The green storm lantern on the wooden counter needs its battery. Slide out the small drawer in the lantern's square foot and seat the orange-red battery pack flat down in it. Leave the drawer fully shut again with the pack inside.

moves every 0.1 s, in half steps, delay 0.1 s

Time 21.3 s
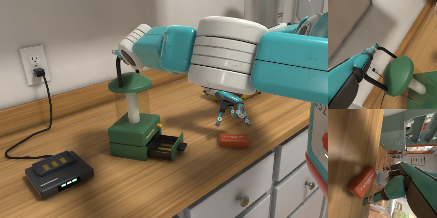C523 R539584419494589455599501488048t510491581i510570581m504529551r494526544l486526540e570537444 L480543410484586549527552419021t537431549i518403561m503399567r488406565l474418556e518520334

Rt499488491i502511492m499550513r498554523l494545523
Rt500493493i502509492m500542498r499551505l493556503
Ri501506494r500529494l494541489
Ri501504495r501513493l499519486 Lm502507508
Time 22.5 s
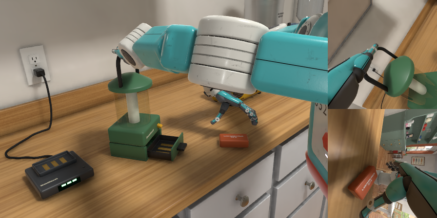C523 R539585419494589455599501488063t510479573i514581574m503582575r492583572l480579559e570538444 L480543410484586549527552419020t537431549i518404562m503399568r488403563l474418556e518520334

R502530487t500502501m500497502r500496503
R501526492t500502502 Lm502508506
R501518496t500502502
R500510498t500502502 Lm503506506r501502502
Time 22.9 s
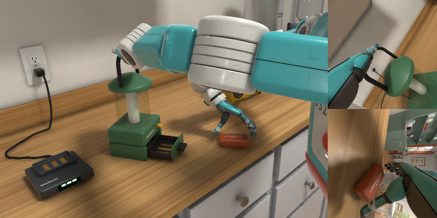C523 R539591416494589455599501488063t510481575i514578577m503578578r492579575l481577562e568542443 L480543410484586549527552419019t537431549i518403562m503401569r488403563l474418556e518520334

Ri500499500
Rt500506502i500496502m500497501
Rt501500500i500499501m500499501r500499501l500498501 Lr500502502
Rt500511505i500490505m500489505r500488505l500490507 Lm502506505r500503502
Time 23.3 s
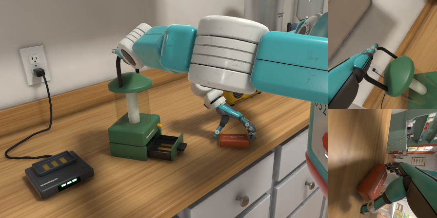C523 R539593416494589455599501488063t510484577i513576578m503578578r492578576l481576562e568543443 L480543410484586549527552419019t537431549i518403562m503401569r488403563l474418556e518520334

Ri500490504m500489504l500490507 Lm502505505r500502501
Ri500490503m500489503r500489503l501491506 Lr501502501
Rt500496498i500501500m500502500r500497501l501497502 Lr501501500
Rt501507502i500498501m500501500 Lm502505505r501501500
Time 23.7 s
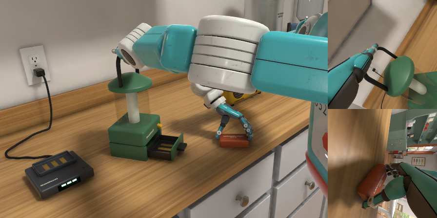C523 R539593416494589455599501488063t509488580i513570581m503569582r492568580l481567569e568543443 L480543410484586549527552419019t537431549i518403562m503400569r488403563l474418556e518519334

Rt501518504i500493502m500498500r500499500 Lm502504505r501500499
Rt501525504i500487503m500494501r500498500 Lr500501499
Rr500496501 Lm503504504r500500499
R502496502t501525502i500483504m500490501r500495501l500497501 Lm502505505r500500498
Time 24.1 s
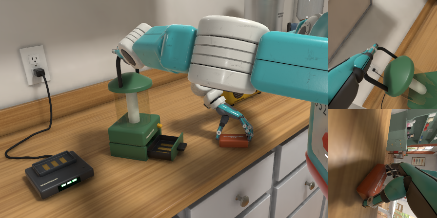C523 R539593416494589455599501488063t510491580i513570581m503569582r492567580l482566569e568543443 L480543410484586549527552419021t537431549i518403562m503398566r488403562l474418556e518520334

R503486504m500489501 Lr500500498
R501472508t500524502i500482504r501499500 Lm502505505r501500498
R502456512 Lr501500497
R502454512 Lr501499497
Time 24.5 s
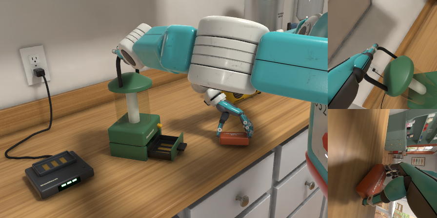C523 R539590417494589455599501488063t511491581i513571582m503569583r491564581l482563570e569541443 L480543410484586549527552419020t537431549i518403561m503399567r488402561l474418556e518520334

R501464508 Lr500500497
R501480504 Lr500502503
R500492502t498525501m500491500 Lm502505506r500503505
hold
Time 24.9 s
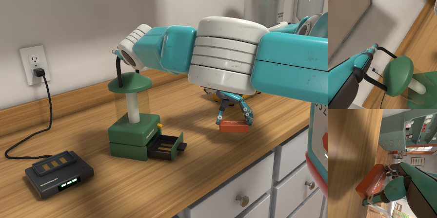C523 R540582419494589455599501488063t511491581i514571582m503569583r492564581l482563570e570537444 L480543410484586549527552419021t537431549i518403561m503398567r489402559l474418556e518520334

Lr500501502
Lr500501501
Lm502506507
R496498499500504500500
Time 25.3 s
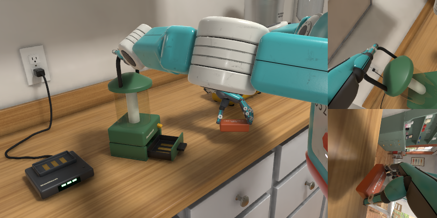C523 R540582419494589455599501488063t510492581i514571581m503570583r492565580l482563570e570536444 L480543410484586549527552419021t537431549i518403561m503397565r489404563l474418556e518520334

R491498497500510500500 Lr500500501
R487498496500520500500
R483496493498526502500 Lm502507508
R481496493498532502500
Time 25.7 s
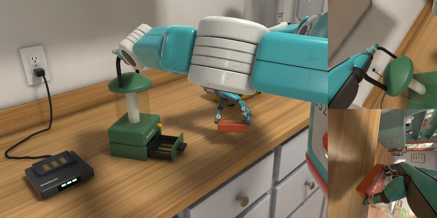C523 R538582418491589456598501481063t510492581i514571581m503570583r492565580l482563570e570537444 L480543410484586549527552419022t537431549i518403561m503397565r489404564l474418556e518520334

R481496493498534502500t500523502m499489501r500498500 Lm502507508r499501501
R481496493498534502500 Li496521517
R481494493498534502500 Lm502507508
R481494493499536504500 Lm502508508r500501501
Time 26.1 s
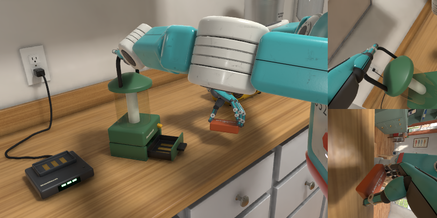C523 R533581417479588458591502459063t510491581i514571582m503569583r492565580l482563570e571535445 L480543410484586549527552419021t537431549i518403561m503397565r488404564l474418556e518520334

R481494493499536504500
R481496493500536502500 Lr500501501
R480496491500536502500 Lm502508508
R478494492498536502500 Lm502508507
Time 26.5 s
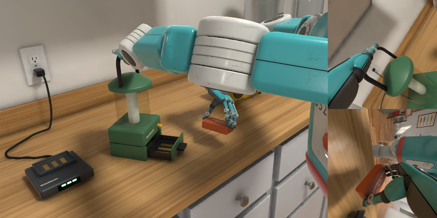C523 R529580416467588465577504436063t510491581i514571582m503569583r492564580l482563570e572532445 L480543410484586549527552419020t537431549i518403561m503399567r488404564l474418556e518520334

R478494492498536502500
R476494490498536502500 Lm502508508
R474494488498536502500 Lm502508507
R474494488498536502500
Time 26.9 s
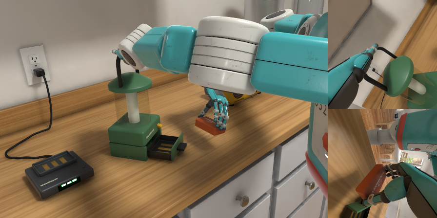C523 R524579414457587474558504418063t510491581i514570582m503569583r492564580l482563570e573529445 L480543410484586549527552419020t537431549i518403561m503400568r488405564l474418556e518520334

R472494489499536504500
R471494487499536504500
R469496487498536502500 Lm502507507
R469498487500536502500 Lm502506507
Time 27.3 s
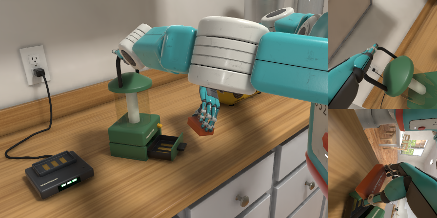C523 R518578412450586486534504406063t510491581i514570582m503569583r492564580l482563570e573529445 L480543410484586549527552419019t537431549i518403561m503401569r488405564l474418556e518520334

R468496489500536502500
R468496489499534504500
R466498490499534504500 Lm502507507
R466500492498536502500
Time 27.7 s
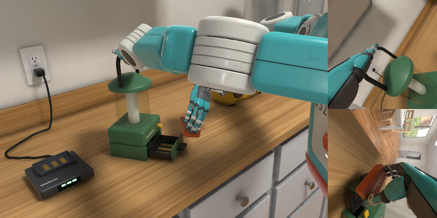C523 R511578410447585499509504400063t510491581i514570582m503569583r492564580l482563570e572531445 L480543410484586549527552419021t537431549i518403561m503399567r488405564l474418556e518520334

R466502492496536503500m501491500r500498500
R466502494496536503500
R466504494497534505500
R469508497497528505500
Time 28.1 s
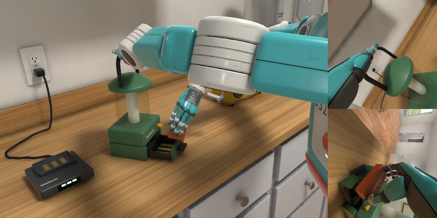C523 R503578409446584511483502402063t510491581i514570582m503569583r492564580l482563570e570537444 L480543410484586549527552419020t537431549i518403561m503399567r488405564l474418556e518520334

R475516498498522502500 Lr500500501
R482524501500514500500
R488528502500506500500
R492528503 Lr500501501
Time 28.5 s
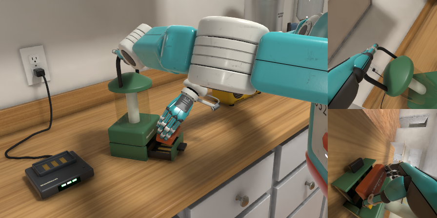C523 R498581409447583519467500406063t510491581i514570582m503569583r492564580l482563570e567543443 L480543410484586549527552419020t537431549i518403561m503399567r488403563l474418556e518520334

R496524501
R498520500
R500516500 Lr500502503
R500510500 Lr501503503
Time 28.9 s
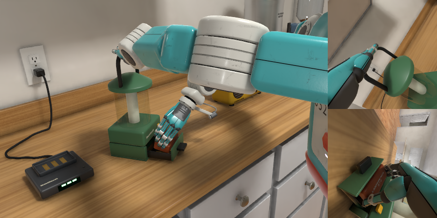C523 R497587409447583519466500406063t510491581i514570582m503569583r492564580l482563570e566546441 L480543410484586549527552419020t537431549i518403562m503399568r488403562l474418556e518520334

R500506500t499516503i500488503m499493501 Lm502506506
Rt500505501i500497501m500498500r500499500 Lr500502502
R500498500t500499500i500502500m500501500r500502500l500501500 Li495521517r500501501
R500496500t500497499i500504498m500504498r500504500l500503499 Lm502506507r500502502
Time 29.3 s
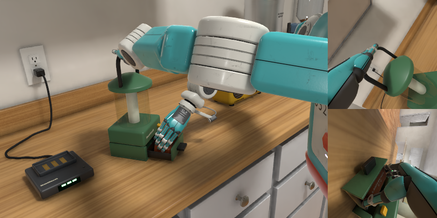C523 R496589409447583519466500406063t510490580i514571582m503569583r492564580l482563570e566547441 L480543410484586549527552419020t537431549i518403561m503399567r489405565l474418556e518520334

R500494500t500495498i500505497m500505497r500507499l500505498 Lr500501502
Rt500496498i500504498r500509497l500509494 Lr500501501
R502496500t500499499i500503498l500507495 L502516502
R504492499 Lm502509509r500503503
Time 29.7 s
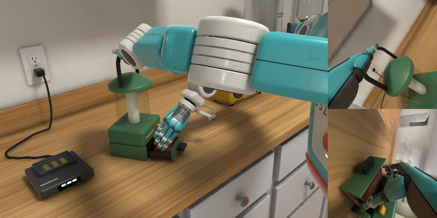C523 R496588409447583519466500406063t510486579i514573581m503574580r492571579l482568568e566547441 L480543410484586549527552419021t537431549i518404562m503397566r488404564l474418556e518520334

R508488497l500502499 Lm502509509r500504504
R515480493i500502498m499500500 Lr500502502
R521476492 Lm502506506r501504504
R521478492t500501500l499502499 Lr501502501
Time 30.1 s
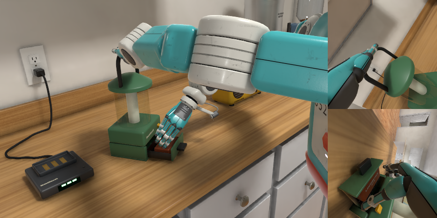C523 R498585409447583519466500406063t510487579i514573581m503575580r492575577l482572565e567545442 L480542410483586549527552419020t537431549i518404562m503400568r488404564l474418556e518519334

R517484493 Lr501504504
R511492496 Li496520515m501505505r501502501
Lr501505503
Lr501502500
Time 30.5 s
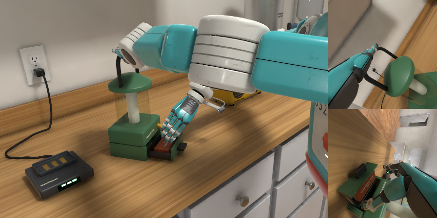C523 R502582407447583519466500406063t510488579i514573581m502575580r492575577l481573564e569541443 L480542410483586549527552419020t537431549i518404562m503400568r488404564l474418556e518519334

Li495521516r501503501
hold
Ri500502499 Lr500499500
Li495522517
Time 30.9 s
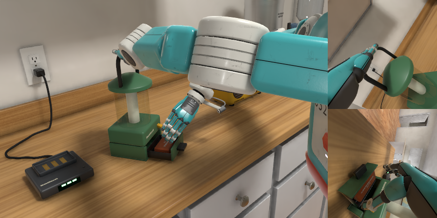C523 R502582407447583519466500406063t510488579i514573581m502575580r492575577l481573564e569541443 L480543410484586549527552419021t537431549i518403561m502398567r489407566l474418556e518520334

R500500502 Lm502506507
Li496522517
Lm502507507
Lr499499500
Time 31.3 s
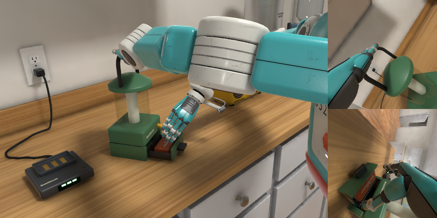C523 R502582408447583519466500406063t510488579i514573581m502575580r492575577l481573564e569541443 L480543410484586549527552419021t537431549i518403561m503397565r489406565l474418556e518520334

Lm502508508r500500501
Rl500501499 Lr499500500
Ri500501499m500499500 Lr500501501
Rt500501501i499499500m500489500r500493502l500499501 Lm503507506r499500500
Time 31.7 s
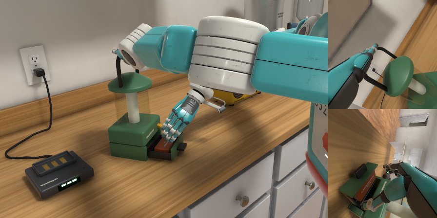C523 R502582408447583519466500406063t510488579i514574580m502575580r492575577l481574564e569541443 L480543410484586549527552419020t537431549i518403561m503399567r488404564l474418556e518520334

Rt500503502i498498501m501465492r500474500l501484506
Rt500504502i497498501m501458477r501456484l504461500 Lm503506506
Rt500504502m501469473r501461467l505455481 Lr500501501
Ri498499500m501487478r502478470l503470471 Lm502504505
